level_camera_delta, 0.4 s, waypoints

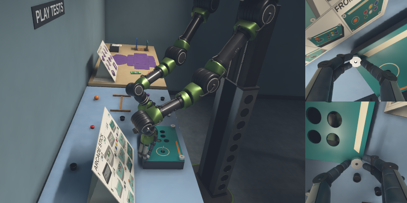R 14 741 1140, 0 100 -2, -94 -1 -33, 30, tips 0 -24 146, 12 23 147, -12 23 147. L 35 741 870, -1 100 0, 53 1 84, 17, tips 0 18 145, 12 -16 147, -12 -16 146. Base. Camera 820, 4 46 89, 100 -8 0

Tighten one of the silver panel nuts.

R499500501502377501499t500500500i500500500m500499500 L501500499499623499485t500490497i500507498m500507498 B500500500
